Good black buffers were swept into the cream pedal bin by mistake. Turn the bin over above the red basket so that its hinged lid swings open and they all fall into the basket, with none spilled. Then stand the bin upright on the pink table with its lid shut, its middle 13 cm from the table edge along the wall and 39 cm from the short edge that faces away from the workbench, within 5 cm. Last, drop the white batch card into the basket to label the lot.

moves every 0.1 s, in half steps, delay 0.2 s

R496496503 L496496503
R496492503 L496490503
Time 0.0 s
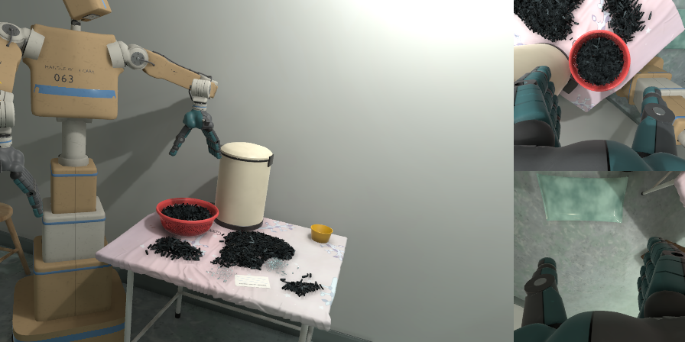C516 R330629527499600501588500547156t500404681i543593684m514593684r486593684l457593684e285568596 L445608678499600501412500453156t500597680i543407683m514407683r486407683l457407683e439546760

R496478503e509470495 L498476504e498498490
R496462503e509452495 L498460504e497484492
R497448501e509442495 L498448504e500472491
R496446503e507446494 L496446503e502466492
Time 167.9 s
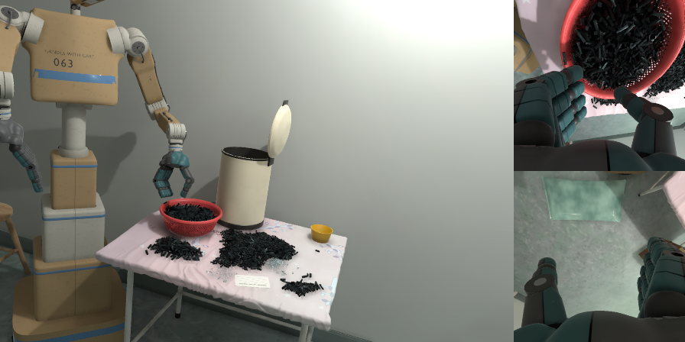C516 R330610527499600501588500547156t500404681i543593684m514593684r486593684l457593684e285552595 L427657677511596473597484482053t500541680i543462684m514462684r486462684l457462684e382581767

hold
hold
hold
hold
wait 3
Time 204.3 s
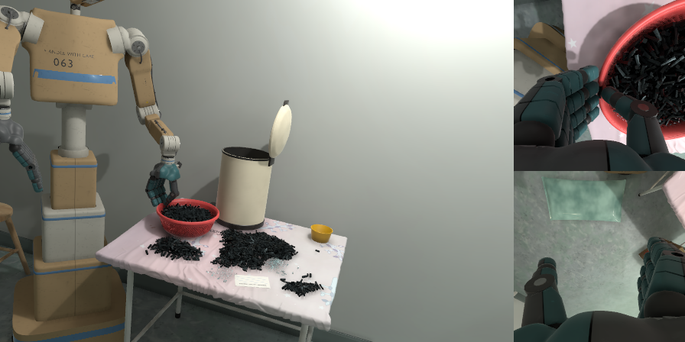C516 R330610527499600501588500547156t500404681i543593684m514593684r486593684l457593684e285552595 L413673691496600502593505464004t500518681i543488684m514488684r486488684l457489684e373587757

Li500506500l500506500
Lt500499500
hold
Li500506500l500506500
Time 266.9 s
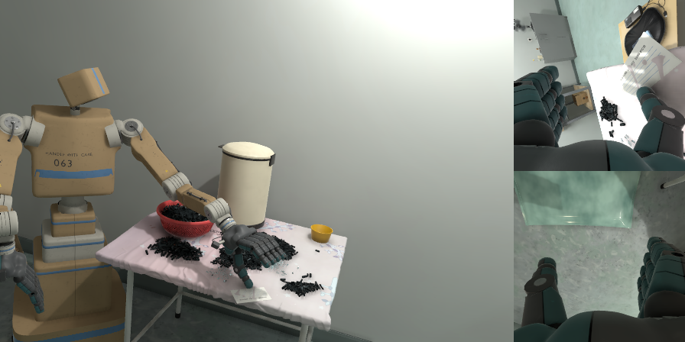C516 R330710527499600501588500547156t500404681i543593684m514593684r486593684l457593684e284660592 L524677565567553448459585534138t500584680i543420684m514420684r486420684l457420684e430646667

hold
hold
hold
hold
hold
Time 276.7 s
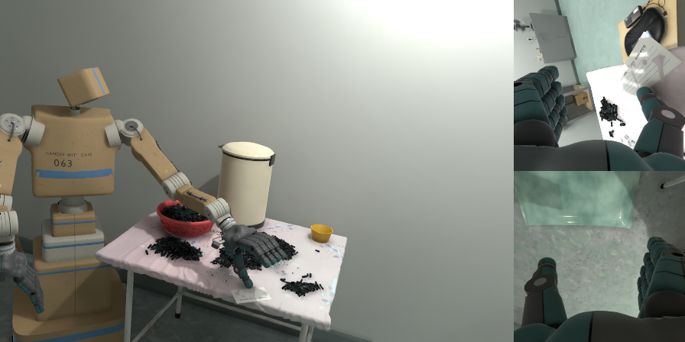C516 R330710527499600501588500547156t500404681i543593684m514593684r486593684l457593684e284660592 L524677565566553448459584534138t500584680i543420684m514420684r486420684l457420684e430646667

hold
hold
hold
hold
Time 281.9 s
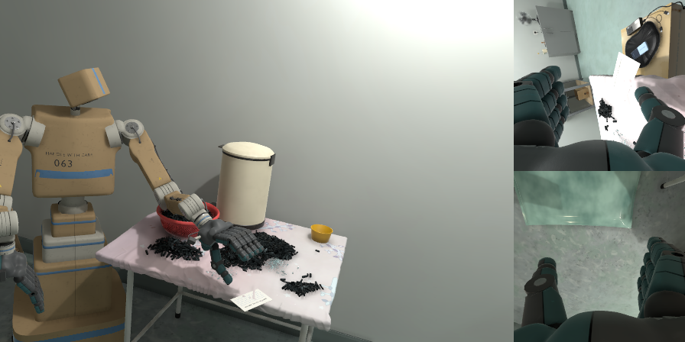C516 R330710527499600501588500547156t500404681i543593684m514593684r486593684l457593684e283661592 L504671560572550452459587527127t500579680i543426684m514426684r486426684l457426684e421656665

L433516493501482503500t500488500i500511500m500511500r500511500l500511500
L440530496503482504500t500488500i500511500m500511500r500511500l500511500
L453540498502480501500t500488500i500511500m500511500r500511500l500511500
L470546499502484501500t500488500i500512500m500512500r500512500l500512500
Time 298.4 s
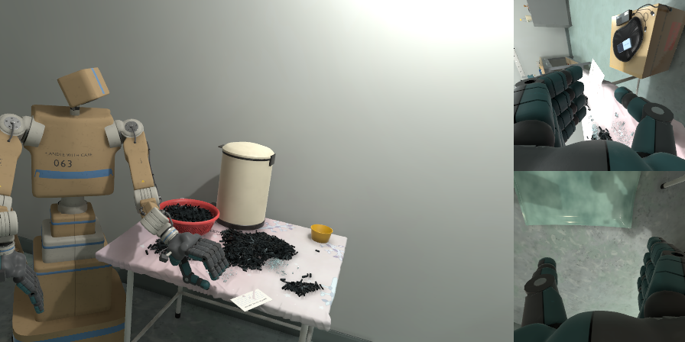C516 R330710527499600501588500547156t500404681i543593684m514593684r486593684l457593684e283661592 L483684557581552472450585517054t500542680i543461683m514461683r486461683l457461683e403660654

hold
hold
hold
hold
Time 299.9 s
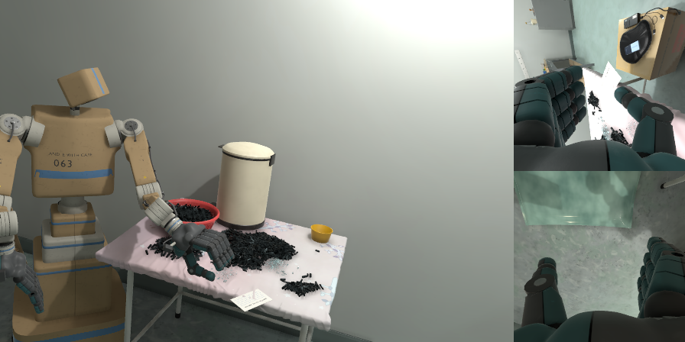C516 R330710527499600501588500547156t500404681i543593684m514593684r486593684l457593684e283661592 L488671552581551471452586517054t500542680i543461683m514461683r486461683l457461683e407651649

L540446477
L523468489498502499500
hold
hold
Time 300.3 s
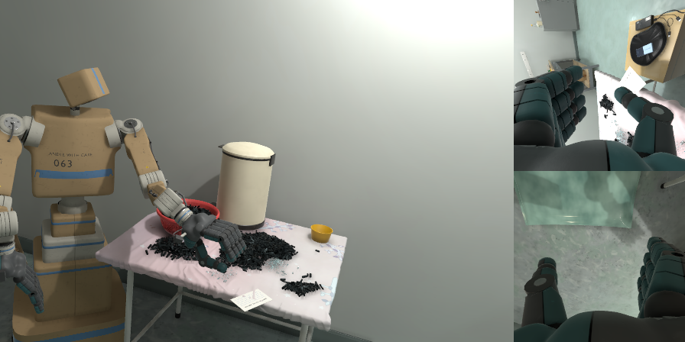C516 R330710527499600501588500547156t500404681i543593684m514593684r486593684l457593684e283661592 L497659546581550470453587518054t500542680i543461683m514461683r486461683l457461683e411635642

hold
hold
hold
hold
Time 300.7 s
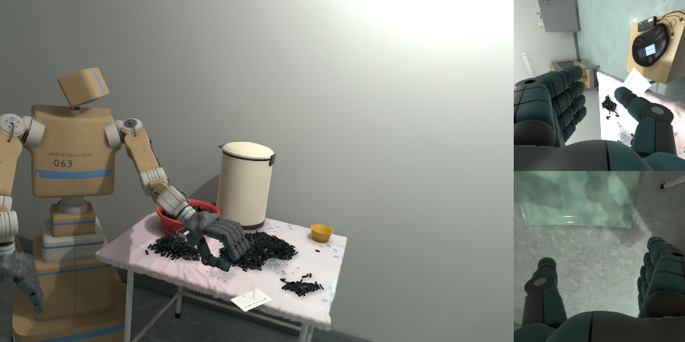C516 R330710527499600501588500547156t500404681i543593684m514593684r486593684l457593684e283661593 L498658545581550469454587518054t500542680i543461683m514461683r486461683l457461683e411634642

L497498505
hold
hold
hold
hold
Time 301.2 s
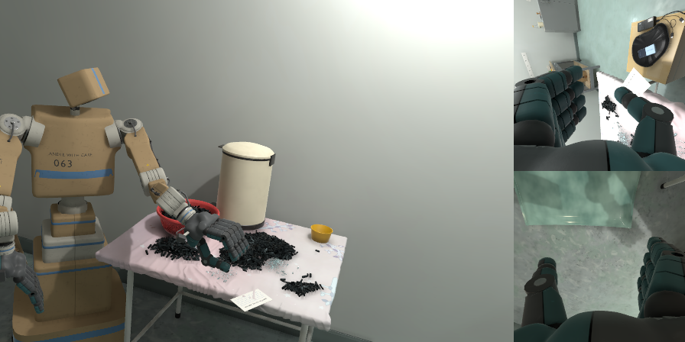C516 R330710527499600501588500547156t500404681i543593684m514593684r486593684l457593684e283661592 L498658545581550469454587518054t500542680i543461683m514461683r486461683l457461683e411635642

R498498504
R498508504e507504494 L497508505e500496491
R498524504e508520493 L497526505e501516489
R498542504e508534493 L499544506502500501500e502534490
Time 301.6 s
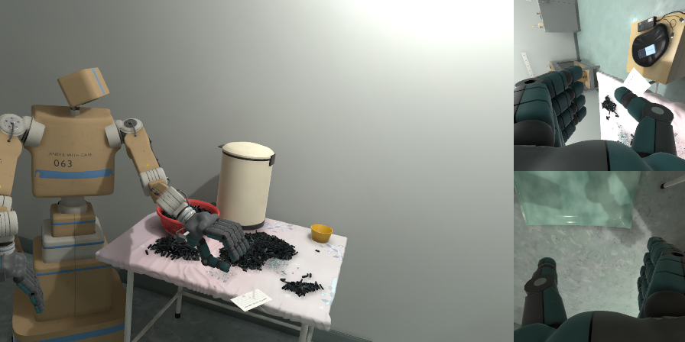C516 R330710527499600501588500547156t500404681i543593684m514593684r486593684l457593684e283661593 L498658545581549469454587518054t500541680i543461683m514461683r486461683l457461683e411635642

R499550502e508540493 L500548504e502538490
R499546502500500500500e506540492 L498544504e502540490
R499538502e507540490 L498536504e502540490
R499534502e505540489 L498534504e503540488
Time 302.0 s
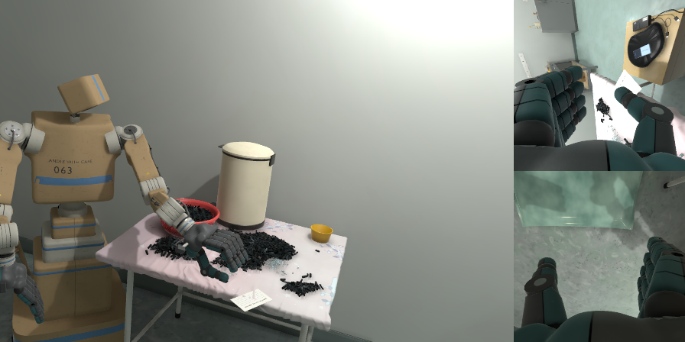C516 R330719527499600501588500547156t500404681i543593684m514593684r486593684l457593684e283669592 L498668545581550469453586519054t500541680i543461683m514461683r486461683l457461683e412644642

R498536504e505540489 L497536505e504542491
R499534502e505540489 L498532504e504540491
R499534502e505540489 L498532504e505540489
R500528500e506540487 L498526504e505542489
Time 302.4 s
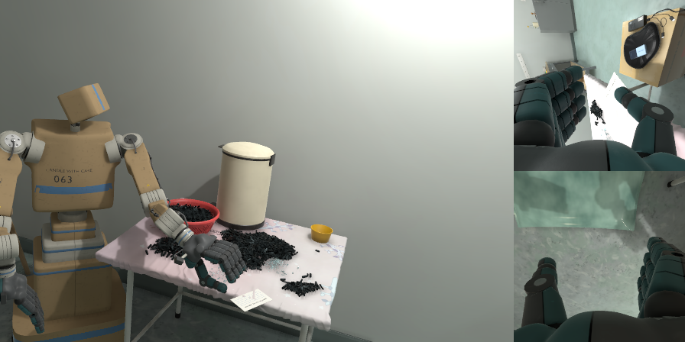C516 R330730527499600501588500547156t500404681i543593684m514593684r486593684l457593684e283681592 L498678545581550469453587518054t500542680i543461683m514461683r486461683l457461683e413657642

R500516500e504532486 L498512504498500499500e507534490
R499500502 L498496504
L501504507
hold
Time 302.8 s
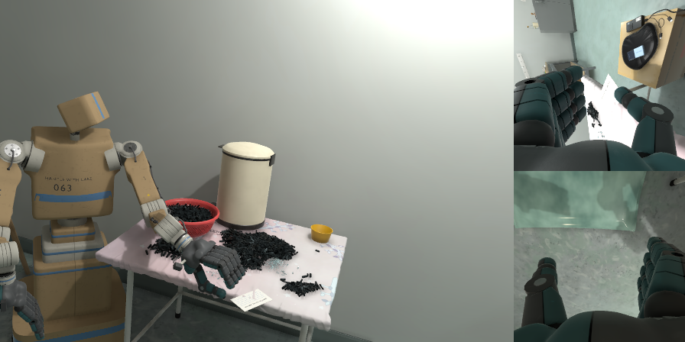C516 R330733527500600500588500547156t500404681i543593684m514593684r486593684l457593684e282690590 L497681545581549469454587518054t500542680i543461683m514461683r486461683l457461683e415668642

R498508504 L499504502502500501500
hold
hold
L498494504
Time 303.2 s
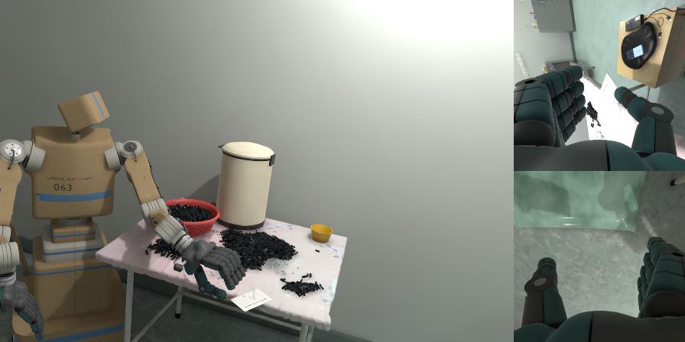C516 R330735527499600501588500547156t500404681i543593684m514593684r486593684l457593684e283690590 L498683545581550469453587518054t500542680i543461683m514461683r486461683l457461683e415667642

R498496504
hold
hold
hold
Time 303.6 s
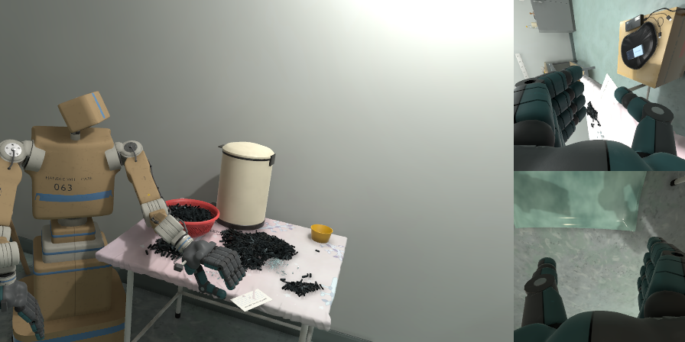C516 R330735527499600501588500547156t500404681i543593684m514593684r486593684l457593684e282690590 L498683545581550469453587518054t500542680i543461683m514461683r486461683l457461683e415667642

hold
hold
hold
hold
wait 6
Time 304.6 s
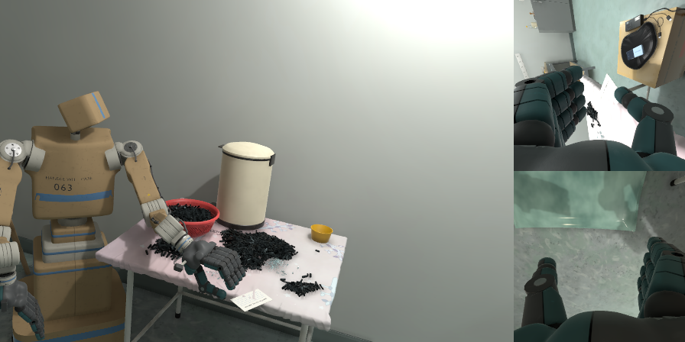C516 R330735527499600501588500547156t500404681i543593684m514593684r486593684l457593684e282690590 L498683545581550469453587518054t500542680i543461683m514461683r486461683l457461683e415667642

hold
hold
hold
hold
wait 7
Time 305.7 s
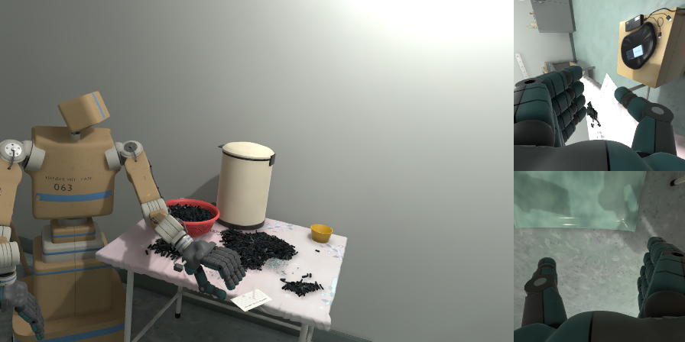C516 R330735527499600501588500547156t500404681i543593684m514593684r486593684l457593684e282690590 L498683545581550469453587518054t500542680i543461683m514461683r486461683l457461683e415667642

hold
hold
hold
hold
hold
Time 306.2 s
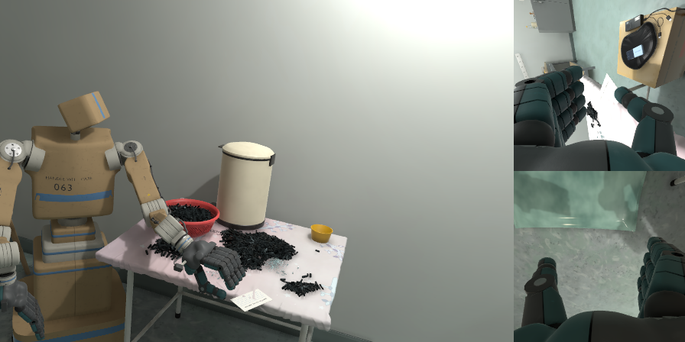C516 R330735527499600501588500547156t500404681i543593684m514593684r486593684l457593684e282690590 L498683545581550469453587518054t500542680i543461683m514461683r486461683l457461683e415667642

hold
hold
hold
hold
hold
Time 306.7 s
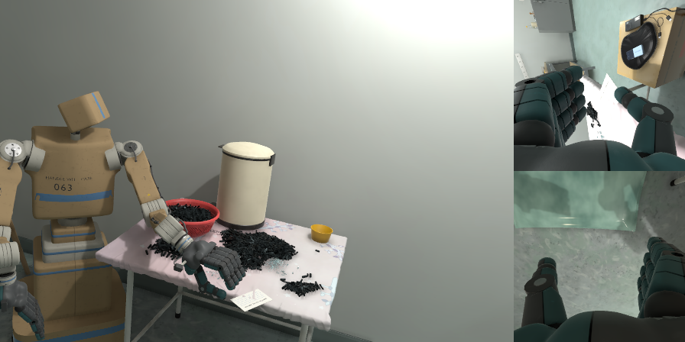C516 R330735527499600501588500547156t500404681i543593684m514593684r486593684l457593684e282690590 L498683545581550469453587518054t500542680i543461683m514461683r486461683l457461683e415667642

hold
hold
hold
hold
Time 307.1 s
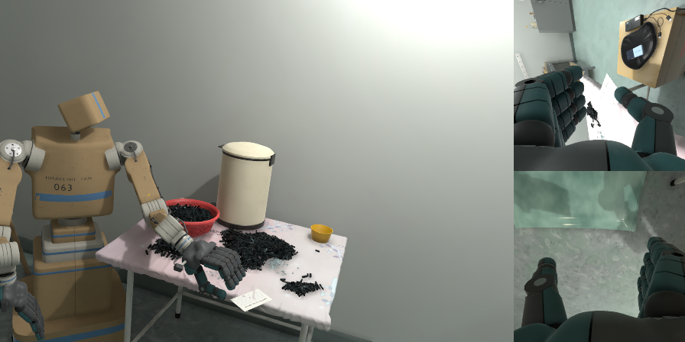C516 R330735527499600501588500547156t500404681i543593684m514593684r486593684l457593684e282690590 L498683545581550469453587518054t500542680i543461683m514461683r486461683l457461683e415667642

hold
hold
hold
hold
hold
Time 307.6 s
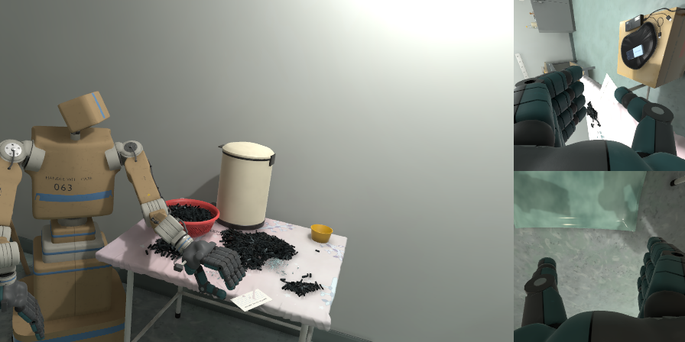C516 R330735527499600501588500547156t500404681i543593684m514593684r486593684l457593684e282690590 L498683545581550469453587518054t500542680i543461683m514461683r486461683l457461683e415667642

hold
hold
hold
hold
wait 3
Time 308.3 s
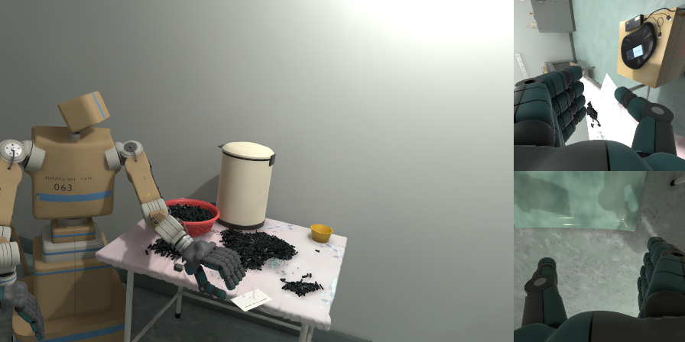C516 R330735527499600501588500547156t500404681i543593684m514593684r486593684l457593684e282690590 L498683545581550469453587518054t500542680i543461683m514461683r486461683l457461683e415667642

hold
hold
hold
hold
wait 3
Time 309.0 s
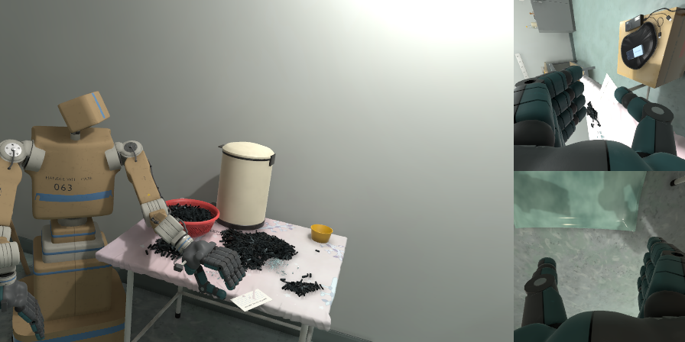C516 R330735527499600501588500547156t500404681i543593684m514593684r486593684l457593684e282690590 L498683545581550469453587518054t500542680i543461683m514461683r486461683l457461683e415667642

hold
hold
hold
hold
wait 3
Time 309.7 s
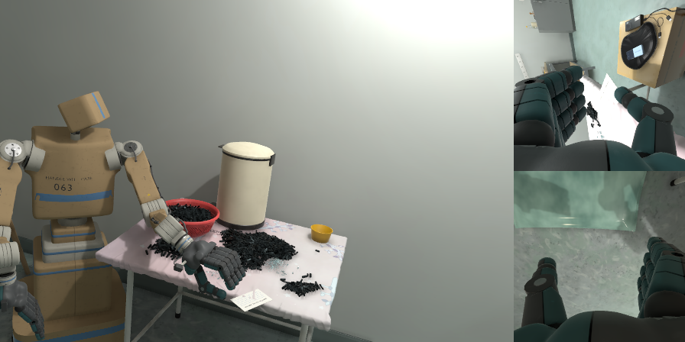C516 R330735527499600501588500547156t500404681i543593684m514593684r486593684l457593684e282690590 L498683545581550469453587518054t500542680i543461683m514461683r486461683l457461683e415667642

hold
hold
hold
hold
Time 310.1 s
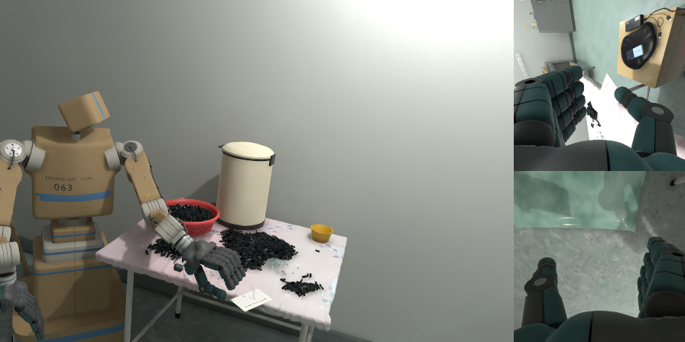C516 R330735527499600501588500547156t500404681i543593684m514593684r486593684l457593684e282690590 L498683545581550469453587518054t500542680i543461683m514461683r486461683l457461683e415667642

hold
hold
hold
hold
hold
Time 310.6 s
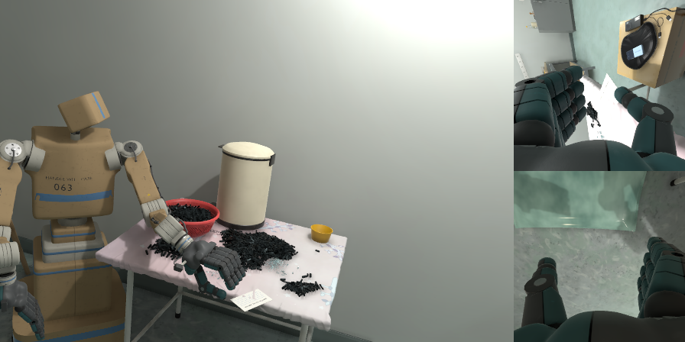C516 R330735527499600501588500547156t500404681i543593684m514593684r486593684l457593684e282690590 L498683545581550469453587518054t500542680i543461683m514461683r486461683l457461683e415667642

hold
hold
hold
hold
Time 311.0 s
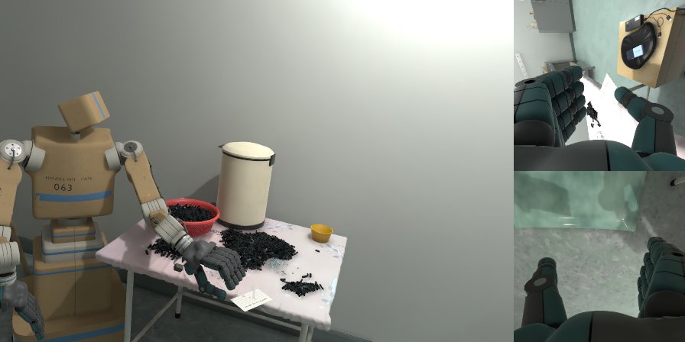C516 R330735527499600501588500547156t500404681i543593684m514593684r486593684l457593684e282690590 L498683545581550469453587518054t500542680i543461683m514461683r486461683l457461683e415667642

hold
hold
hold
hold
hold
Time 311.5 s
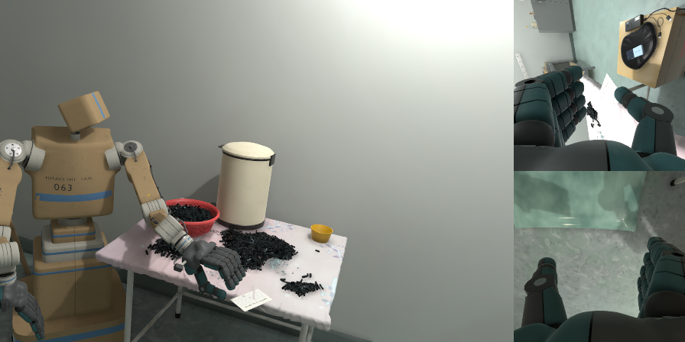C516 R330735527499600501588500547156t500404681i543593684m514593684r486593684l457593684e282690590 L498683545581550469453587518054t500542680i543461683m514461683r486461683l457461683e415667642

hold
hold
hold
hold
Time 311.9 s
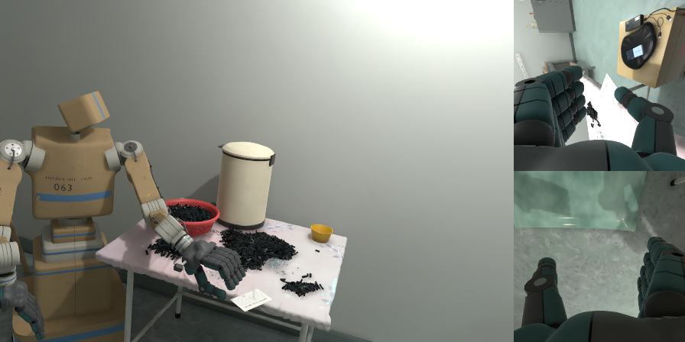C516 R330735527499600501588500547156t500404681i543593684m514593684r486593684l457593684e282690590 L498683545581550469453587518054t500542680i543461683m514461683r486461683l457461683e415667642

hold
hold
hold
hold
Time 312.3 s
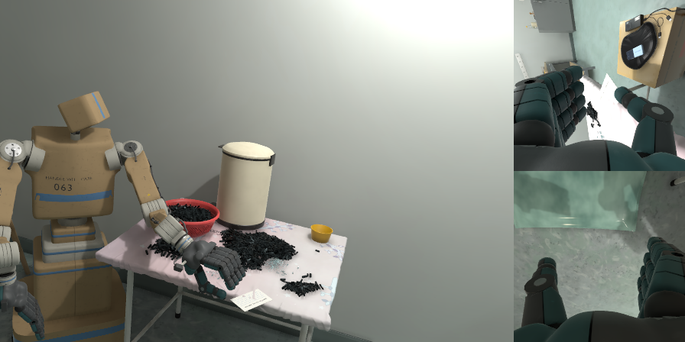C516 R330735527499600501588500547156t500404681i543593684m514593684r486593684l457593684e282690590 L498683545581550469453587518054t500542680i543461683m514461683r486461683l457461683e415667642

hold
hold
hold
hold
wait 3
